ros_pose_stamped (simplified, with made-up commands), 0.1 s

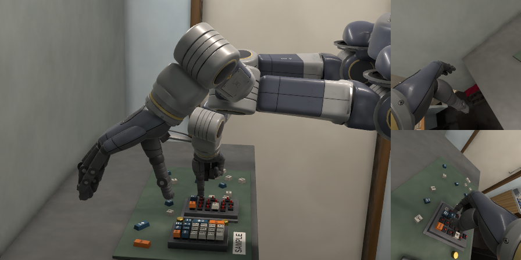R 465 -37 65, 0 0 -100, 3 -100 0, 4, tips 15 32 125, 16 60 126, 6 44 72, -9 41 64, -21 39 58. L 523 482 287, 0 0 -100, -100 0 0, 96, tips 15 12 123, 21 -106 124, 4 -106 125, -13 -107 122, -28 -104 102. Base. Camera 344 1189 607, 11 -95 -30, -99 -12 2
right_pose: {position: {x: 0.4655, y: -0.0374, z: 0.0649}, orientation: {x: 1.000, y: 0.014, z: 0.001, w: 0.001}}
right_gripper: {position: 0.0043}
right_thumb: {thumb_x: 0.0150, thumb_y: 0.0323, thumb_z: 0.1245}
right_index: {index_x: 0.0155, index_y: 0.0596, index_z: 0.1258}
right_middle: {middle_x: 0.0062, middle_y: 0.0436, middle_z: 0.0722}
right_ring: {ring_x: -0.0095, ring_y: 0.0407, ring_z: 0.0643}
right_little: {little_x: -0.0210, little_y: 0.0390, little_z: 0.0582}
left_pose: {position: {x: 0.5227, y: 0.4819, z: 0.2868}, orientation: {x: 0.707, y: -0.707, z: -0.001, w: 0.001}}
left_gripper: {position: 0.0960}
left_thumb: {thumb_x: 0.0151, thumb_y: 0.0120, thumb_z: 0.1231}
left_index: {index_x: 0.0211, index_y: -0.1057, index_z: 0.1242}
left_middle: {middle_x: 0.0040, middle_y: -0.1062, middle_z: 0.1253}
left_ring: {ring_x: -0.0125, ring_y: -0.1069, ring_z: 0.1215}
left_little: {little_x: -0.0281, little_y: -0.1044, little_z: 0.1022}
base: {forward: 0.0000, left: 0.0000, turn_left: 0.000}

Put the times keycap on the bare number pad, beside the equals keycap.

right_pose: {position: {x: 0.4637, y: -0.0385, z: 0.0594}, orientation: {x: 1.000, y: 0.006, z: 0.001, w: 0.002}}
right_gripper: {position: 0.0017}
right_thumb: {thumb_x: 0.0150, thumb_y: 0.0335, thumb_z: 0.1236}
right_index: {index_x: 0.0154, index_y: 0.0579, index_z: 0.1248}
right_middle: {middle_x: 0.0061, middle_y: 0.0440, middle_z: 0.0720}
right_ring: {ring_x: -0.0095, ring_y: 0.0408, ring_z: 0.0642}
right_little: {little_x: -0.0208, little_y: 0.0390, little_z: 0.0581}
base: {forward: -0.0001, left: 0.0000, turn_left: 0.000}
